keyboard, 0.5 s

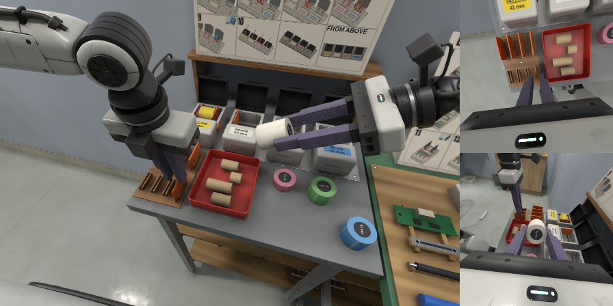R 100 271 288, -83 50 23, 27 0 96, 50. L -112 355 254, 3 99 10, 96 0 -26, 16. Base. Head 12 49. Camera 425, 0 75 66, 100 0 0

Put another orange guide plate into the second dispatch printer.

R> x10 L> f11
